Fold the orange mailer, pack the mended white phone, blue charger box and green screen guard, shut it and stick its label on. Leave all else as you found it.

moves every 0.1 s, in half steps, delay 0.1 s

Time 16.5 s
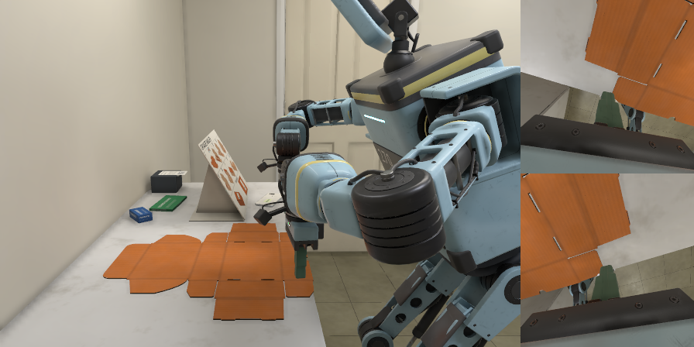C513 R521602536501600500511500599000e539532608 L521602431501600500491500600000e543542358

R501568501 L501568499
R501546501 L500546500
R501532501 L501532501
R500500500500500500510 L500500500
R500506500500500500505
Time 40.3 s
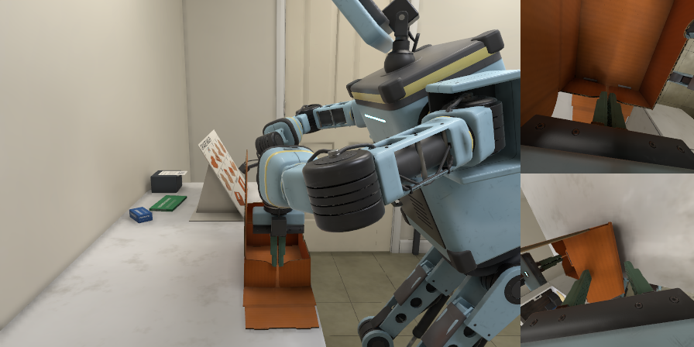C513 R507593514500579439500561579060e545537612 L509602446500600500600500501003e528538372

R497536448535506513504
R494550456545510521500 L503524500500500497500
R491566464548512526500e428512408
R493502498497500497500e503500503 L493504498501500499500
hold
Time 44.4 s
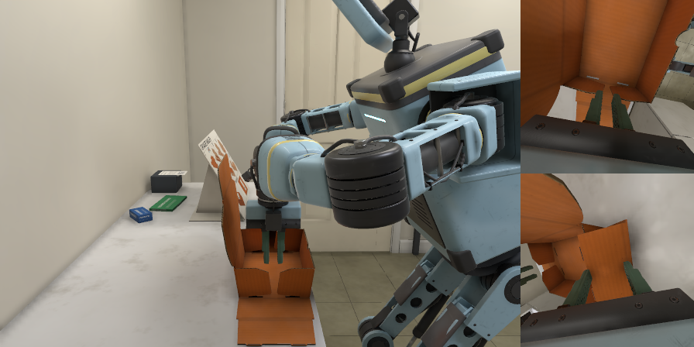C513 R506600501489588454499546589058e532540599 L507595435500600500600500498018e534533364

L506528489
L504532490
R500506503504500499500 L500526497
R501482504511502497500 L500520500
R500452511518504496492e479458487
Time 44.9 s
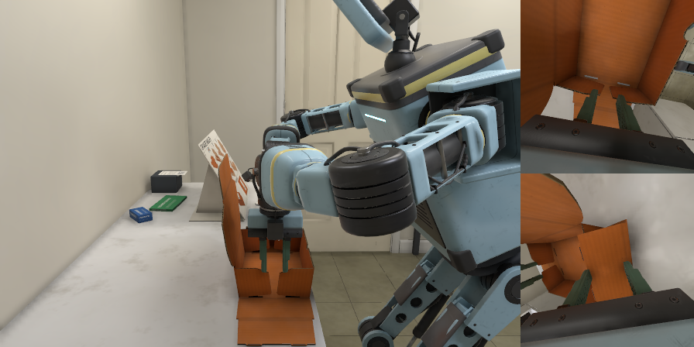C513 R506600501490589455499545589058e531540598 L507600434500600500600500498033e535535363

R496422534524500493500e484434498
R499414565526498489487 Le499500501
R501442596517496489500
R500482619506496489490
R499528617495498491500
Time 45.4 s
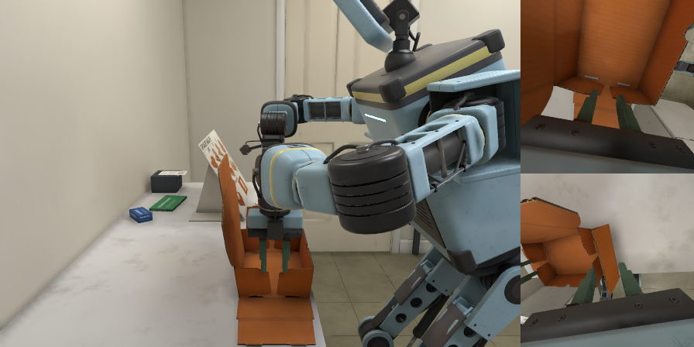C513 R507583517497596471501529596033e532527602 L507600434500600500600500498034e535535363

R499554598489500497500
R499544557492500500500
R497516520
R497502500
hold
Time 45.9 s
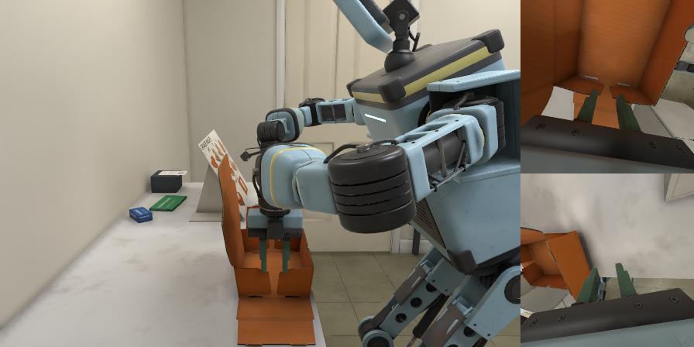C513 R508591533499594465501535594031e549530616 L507600434500600500600500498034e535535363

R499506493497500500510
R497530456489500500500e479514484
R495552422482500498519
R496544421479500498500
R498522438479500501509
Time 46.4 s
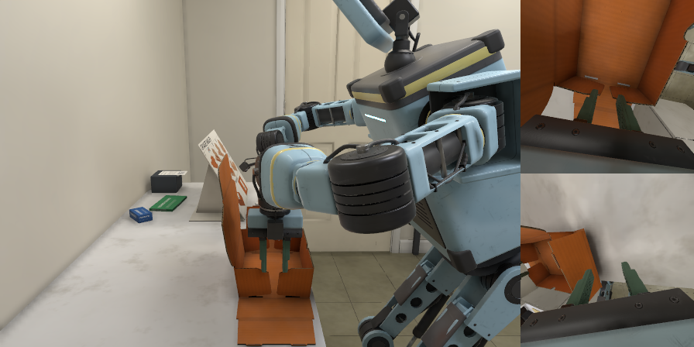C513 R507598523500590456501544590051e545533613 L507600434500600500600500498033e535535363

R497500445480500502500
R498488441482500501505
R499488435483500500500e476512475 L501522499
R499494429484500498497e471512470 L501524499499500499495
R499500429489500500500 L501528499
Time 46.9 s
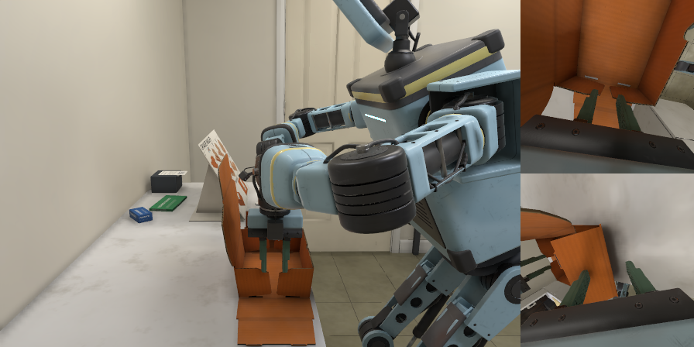C513 R507597507499581442501558581065e540539607 L507600434499600500600501498033e535535363

R499504432494502500493 L501528499501500499493
R498506443504502504500 L501530499
R497508453515504507500 L501526499500500497491
R496514467525506509500 L503528497
R495520477532508513500 L499526499
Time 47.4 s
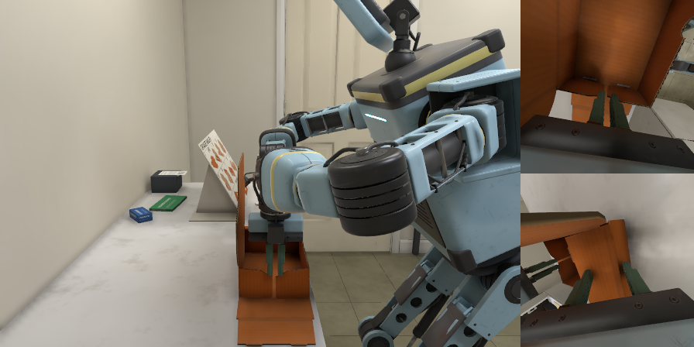C513 R506599492495584445501555584055e530542596 L508602434500600500600500498010e535536364

R493524487539510518500e455486433
R492526489542510523500e454486423
R489538488546510528500e455496407
R486550491547508532493e462508400
R486540500539506535500e475508416
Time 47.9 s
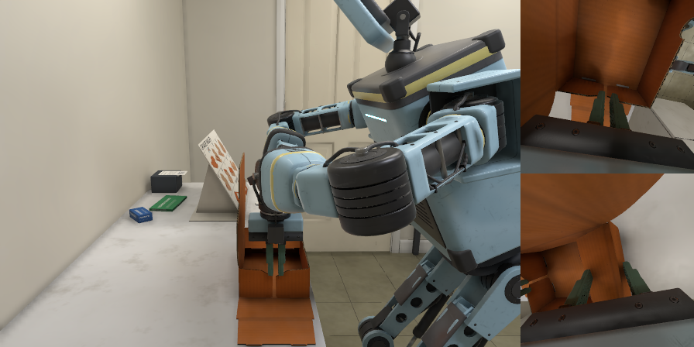C513 R505604490474595481502520598054e518540577 L508602434501600500600499498010e535536364

R489542503529504533490e486518436
R490536510518502527483e495520463
R491530508505500520500e500518486
Re503512500
R496508501500500503500
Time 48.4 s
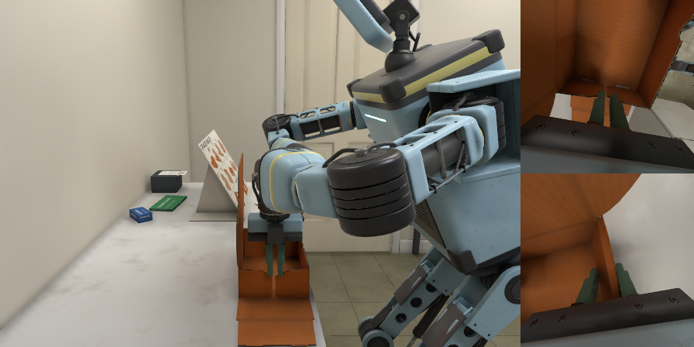C513 R503612492450587501502500600031e514542562 L508602434501600500600499498010e535536364

hold
hold
L499516496499500501503
R497504503 L499510496
R498502510 L499508496
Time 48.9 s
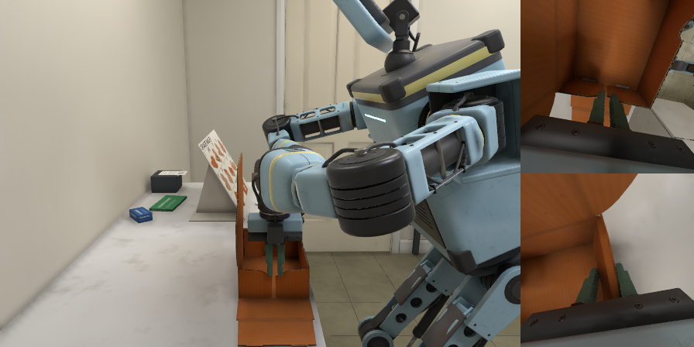C513 R503612492450587501502500600031e515543562 L508602434501600500600499498011e535536364

R498500516
R500500514
hold
hold
R498502504501500499469
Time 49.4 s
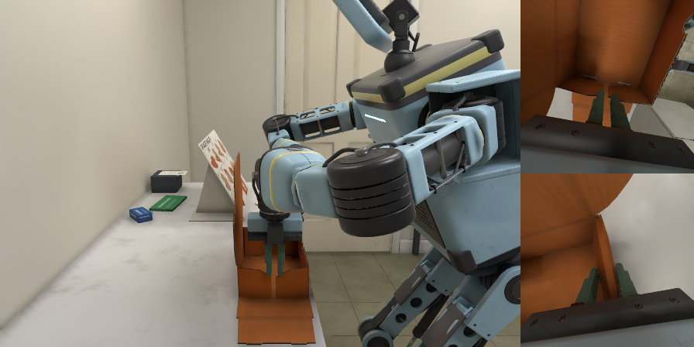C513 R503612494450587500502501600031e515543564 L508601434500600500600500498013e535536364

hold
hold
R499502499500500500500 L497502500500500500503
L499504499500500500503
L499506499500500500496
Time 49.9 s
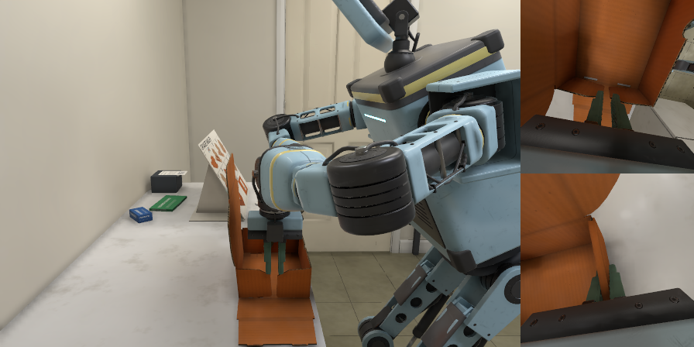C513 R503612495450587500502501600009e515542566 L507601434500600500600500498015e535535364

L500506500
R500502497497500500500
R500502497497500500509
R499508496
R500514494
R502520496497500500509 L500504500501500499503
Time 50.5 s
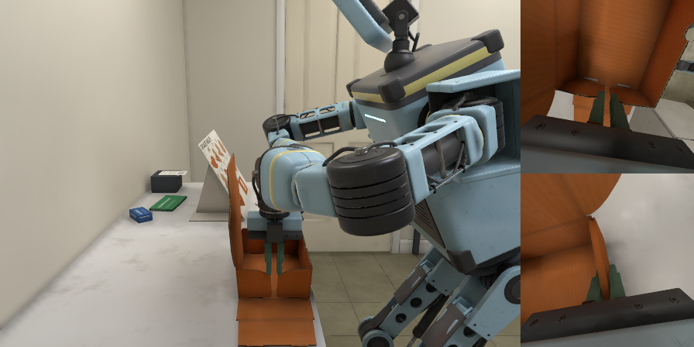C513 R503612494450587500502500600010e515542565 L507601434500600500600500498011e535535364

R502528496 L501502499
R500526497503498500500 L503478492
R500530500510498499500 L503452486
R499530501510500502500 L499458487
R497530503511500503500 L497484494
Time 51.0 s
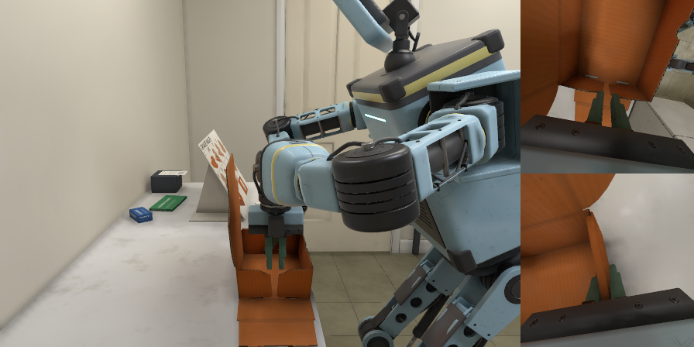C513 R503614494452588502501498600010e515544564 L508596432500600500600500498014e536533362

hold
R496528501508502506500
hold
R496528501
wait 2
L496500498
L494500497
hold
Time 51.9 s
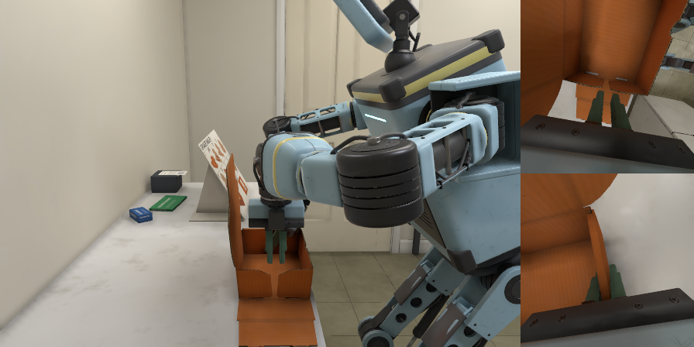C513 R503614494453588504500496600011e515544563 L508593432500600500600500498014e537532361

hold
hold
R497522500501504507500 L498500474500470500497
R496516498497504506500 L497496450500440500500
R496510498493502507500e503504503 L497494439501430499497
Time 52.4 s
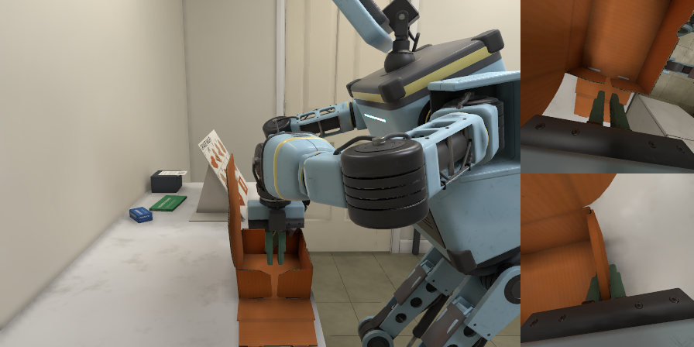C513 R503614494453588503500497600010e515544563 L508593428500600500599500513011e538532360

R494506497493502507500 L497494442501430499500
R497506497494500506500 L497504442499428499497e539494471
L498514438499426499500e542494471
R497506500 L500518436500426500500e544496471
L500522436500426500500
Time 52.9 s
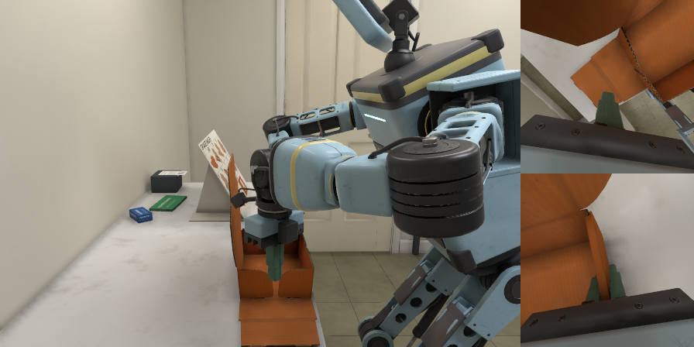C513 R503614494452588500501501600010e515543565 L507594412501600500570499572000e550531351

L499528435501428499500
L498536438503434497500
L499540435504434499500
L500538439503440500500
L499522462501464499500
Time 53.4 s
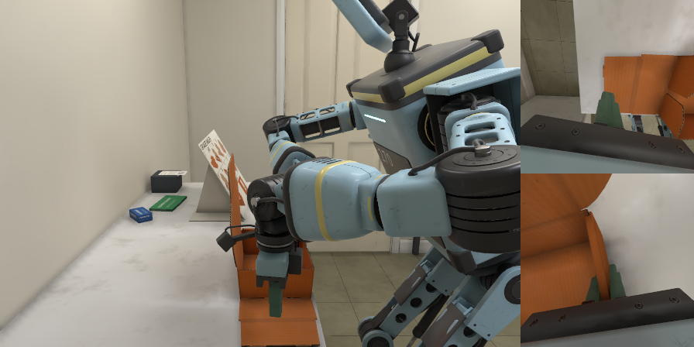C513 R503614494452587499501501600010e515543565 L507602395501600503512497599000e562532344

hold
L499502501500498500500
hold
hold
L500500500
hold
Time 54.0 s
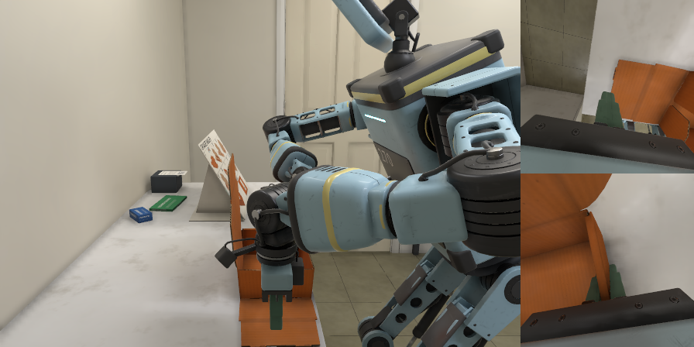C513 R503614494451587499501501600010e515543565 L507604392501600504501496600000e564532343

L501500501
L501498501
hold
L500500500
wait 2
R497508500500500503490 L504542493496486501500
L509578486493474501500e494518506
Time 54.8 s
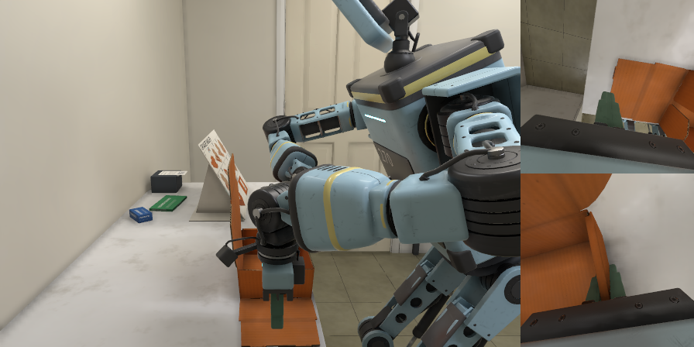C513 R503614494451587499501501600010e515543565 L507604392501600504501496600000e565532343

L507572490494480500500
L501544499
L501522501
hold
hold
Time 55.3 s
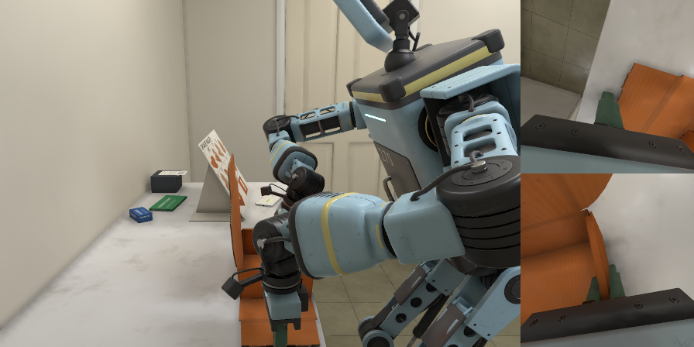C513 R503614494451587500501501600009e515543565 L509617391500600500488500599000e563536344

L500506511
L500502523
L500502523
L500502511
hold
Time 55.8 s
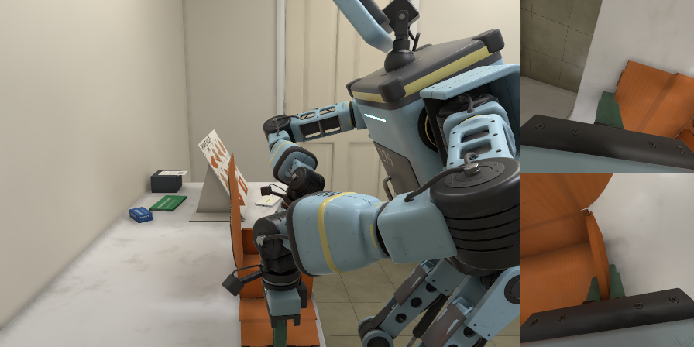C513 R503614494451587500501501600009e515543565 L509617393500600499488501599000e562536345

hold
L498494507502500473500
L500484508503500445500
L498476513508504434500
L501472518515512438500
L498472521535528464500e464504526
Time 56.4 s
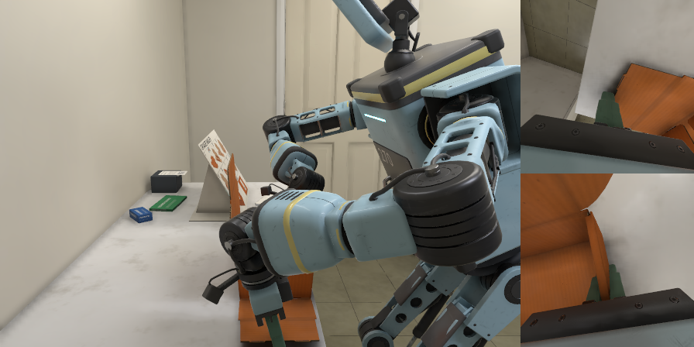C513 R503614494451587500501500600009e515543565 L508614393531595501490503599000e551538351

L498474524552536494500e506496494
L498480527555518520500e540492470
L501486533547494532500
L501492538536476543500
L502494542527466549500
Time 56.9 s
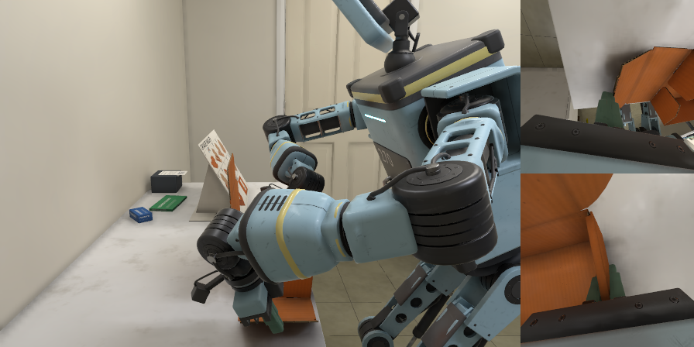C513 R503614494451587500501500600009e515543565 L508608397538589525507470595000e554537349

L501492544529470539500
L499492545532480525500
L496504542520490512500
L499512540507496504522
L499502531
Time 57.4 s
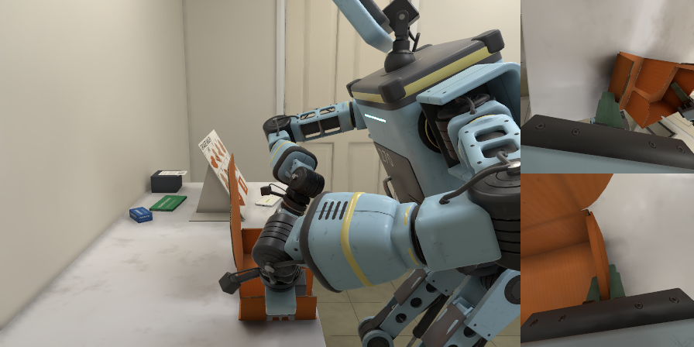C513 R503614494451587500500500600009e515543565 L508607408500585553499447585000e570536342

L500488520500502500540
L498482516503502500500
L500482520507500499518
L499480528510500499500
L499480537508502500500
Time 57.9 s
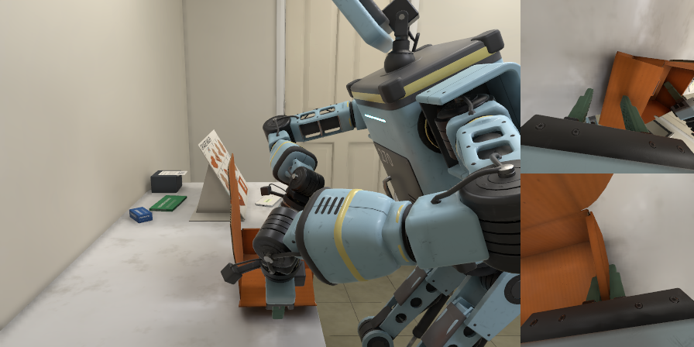C513 R503614494451587500500500600009e515543565 L508605414499583555499445583050e568536342

L499480548506502500500
L499482554503500500496
L499486559494500500500e464502515
L499492559487500501500e453500520
L497500555480498505500
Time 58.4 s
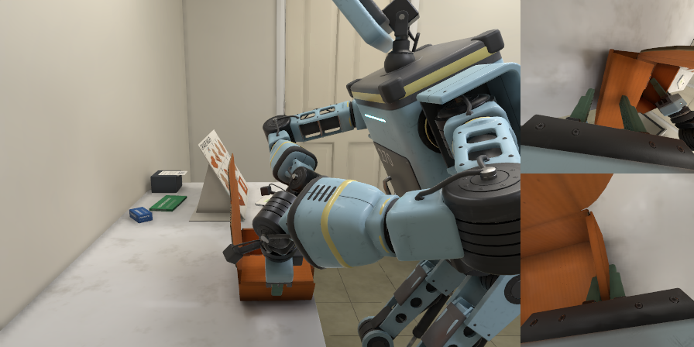C513 R503614494451587500500500600009e515543565 L508600427499582558499442582046e563537345

L496508545473492512506
L494518534464490520500
L491530522457490527500
L490536513454490533500
L489536505454490536495
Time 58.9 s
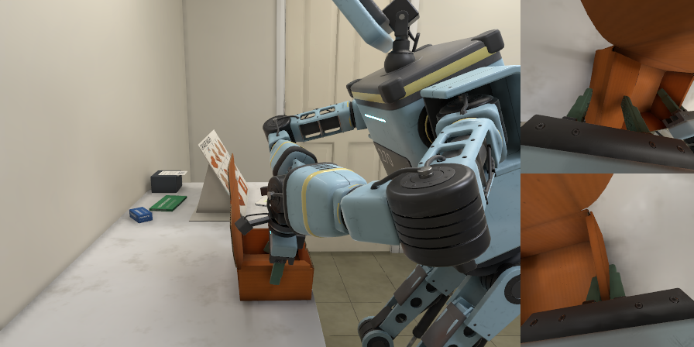C513 R503614494452587500500500600009e515543565 L507603438484593532500467595052e550540352

L487536495461492535500
L490534490468496533483
L492528486480498528500
L495520489492500521500
L495516483497500511500
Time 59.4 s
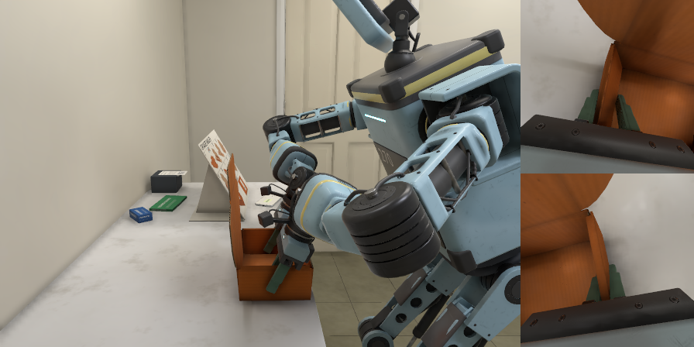C513 R503614494452587500501500600009e515543565 L505610436454589501499499600031e541548362

L498508477497500503469
L498504480
hold
hold
L499502499501500499500
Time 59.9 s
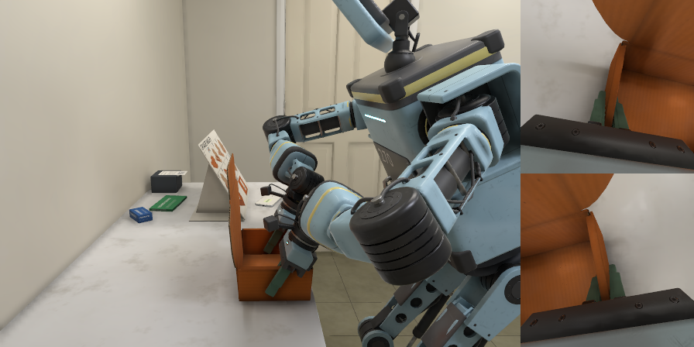C513 R503614494452587500501500600009e515543564 L504612433450586499499501600009e544549360

hold
hold
hold
hold
L499508501501500499509
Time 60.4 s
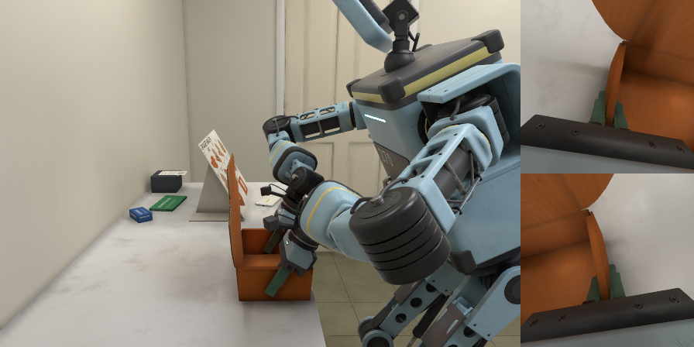C513 R503614494452587500501500600009e515543564 L504612433450586499499501600008e544549360

L499514501e499498499
L499522501
L500528500501500499509
L499532499496500498500
L499534499490500501500
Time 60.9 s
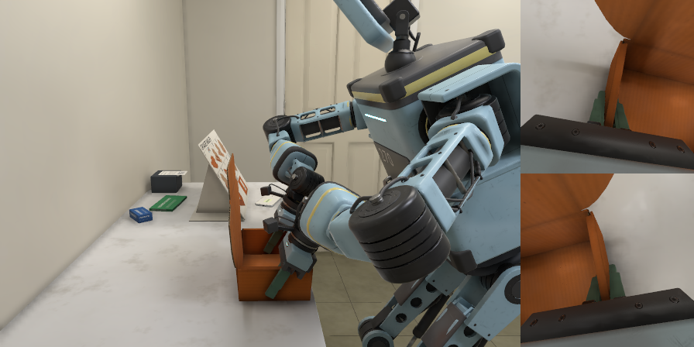C513 R503614494452587500501500600009e515543564 L504613433450587499498501600010e543549360

L497532497489500503500
L497532497489500503500
hold
L497530497490498504509
hold
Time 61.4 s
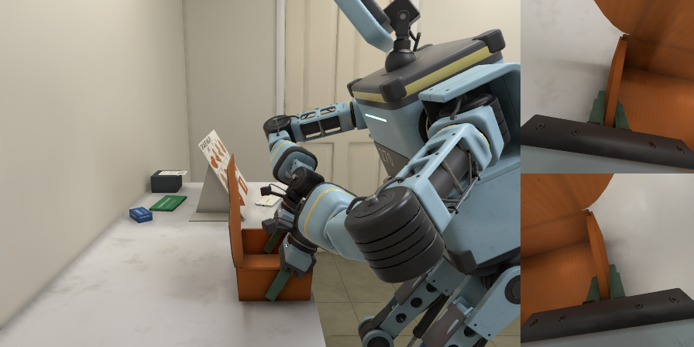C513 R503614494452587500501500600009e515543564 L504614433452587496500505600011e542549362

L497530497
hold
hold
R496500501497498503521 L497512500503496506519
R494488500496496501540 L497490503510496502539
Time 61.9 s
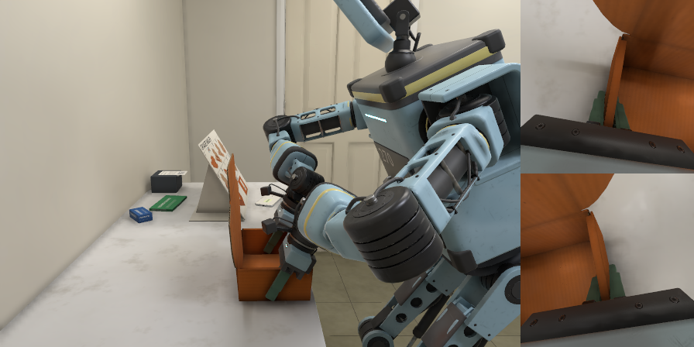C513 R503614494452587500501500600009e515543564 L504614433452587495501506600011e542549362

R496450501497496489533 L499450501507496490500e497466486
R507410502499498473528 L506408500502498476520
R531386503501500460500e494424523 L531382501501498463500
R555380503501500455500e497428517 L557378501501500455500
R548408501502498465500e498448510 L548408501501502466500e490456498
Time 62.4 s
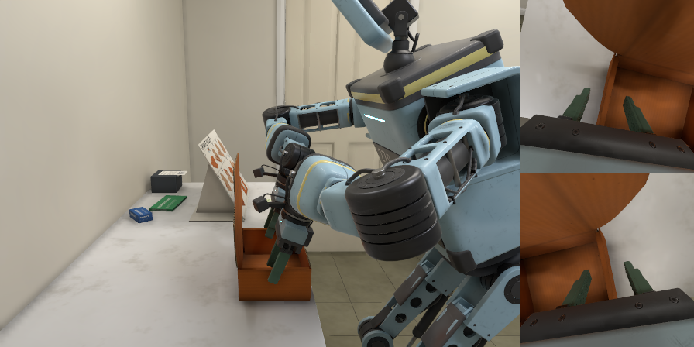C513 R505598494467594498499502600060e514533569 L507598433468595500498500600060e541539359

R524462502500498483500 L523460500499502484500
hold
hold
hold
hold
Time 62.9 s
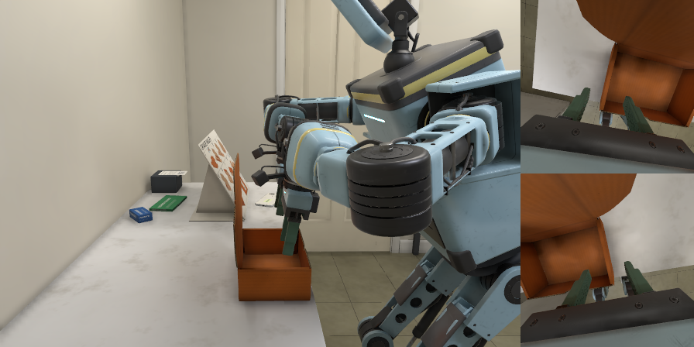C513 R512586494482598498499502600060e514526571 L513586433482598500499500600060e539533359

hold
R503502500
hold
R500502500
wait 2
R498504552503488497540 L502512468
R496504606506476497540 L504522435
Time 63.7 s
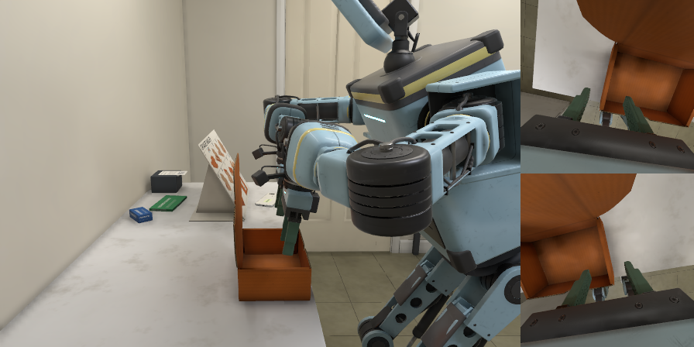C513 R512586495483598498497502600060e514526571 L513586433482598500500500600060e539533359

R497504630506470497539e561490627 L507526421
R496504629506470497500e572486622 L507524427
R493504626507468496500e580488609 L502516453
R496506626507466493500e588490601 L500506483
R496506629507464493500
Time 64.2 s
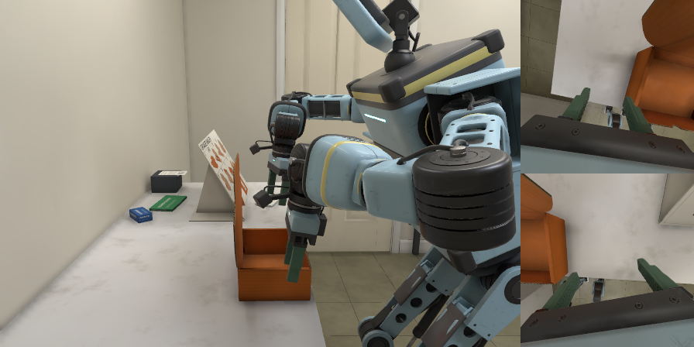C513 R511587529487599499470497595103e531524601 L515592417482598500499500600060e556533347

R496504629506462494500
R496504629506460494500
R496504626506458494500
R496504626507454493500
R496502629507448493500
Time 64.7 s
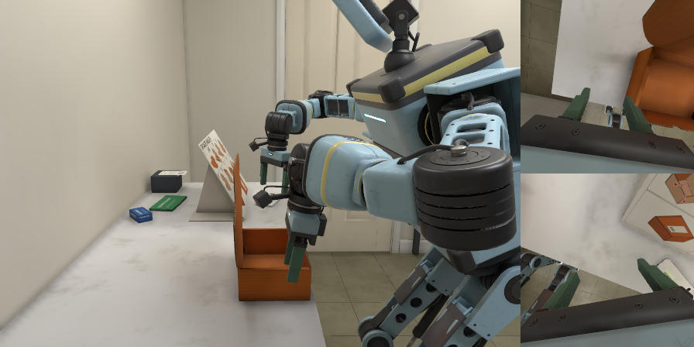C513 R511588563493600499437497578103e558523622 L515592417482598500499500600060e556533347

R497502627506442492500
R497504627506442492500
R497504627504454493500
R496506626502472496500
R499512626501486499500
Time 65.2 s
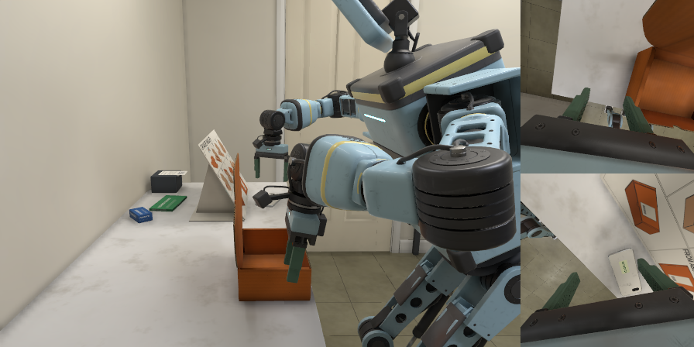C513 R510589596500600500409500542103e577523628 L515592417483598500499500600060e556533347

R500518613
R501514571
R499504525
R499500501
R500500497501500499500
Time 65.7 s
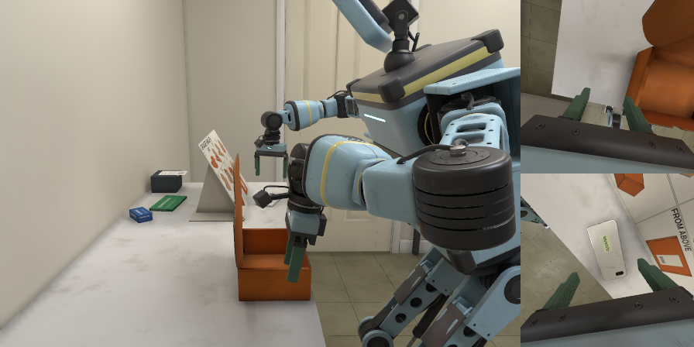C513 R511591616500600500408500538103e584524629 L515592417483598500499500600060e556533347

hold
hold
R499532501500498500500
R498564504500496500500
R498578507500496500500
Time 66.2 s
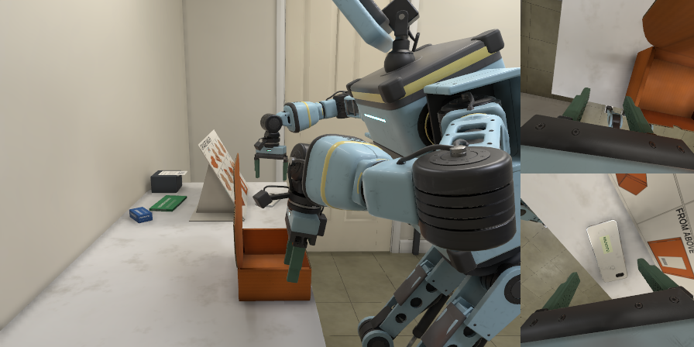C513 R511596616501600500407500537103e583524629 L515592417482598500499500600060e556533347

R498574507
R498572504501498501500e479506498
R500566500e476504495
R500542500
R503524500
